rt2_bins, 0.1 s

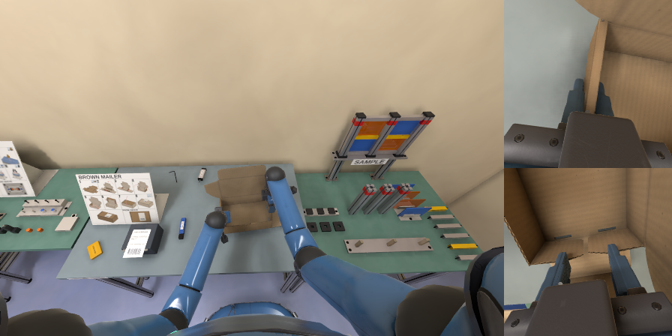R 551 -115 81, 2 0 -100, 100 9 2, 52. L 534 120 31, 54 3 -84, 7 -100 1, 14. Base. Camera 101 -4 870, 66 -3 -75, -5 -100 0

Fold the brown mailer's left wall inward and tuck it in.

0 128 128 128 128 128 128 110 128 128 127 128 128 128 230 128 128 128
